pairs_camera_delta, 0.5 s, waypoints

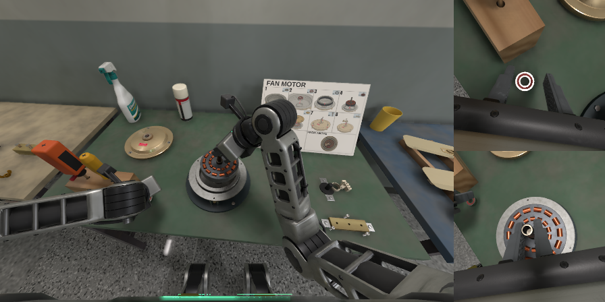R -24 -2 438, -52 26 82, 55 -63 55, 15. L -267 130 476, -37 19 91, 78 -48 41, 46. Base. Head 0 49. Camera 496, 0 -66 -75

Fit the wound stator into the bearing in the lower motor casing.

R: position x=-8 y=+9 z=+8 rotation rx=+0.0 ry=-0.7 rz=-0.9 grip=-15 | L: position x=+0 y=+0 z=-1 rotation rx=+0.1 ry=+0.0 rz=+0.0 | base forward=+0 left=+0 turn_left=+0.0 | head pan=+0.0 tilt=-0.2
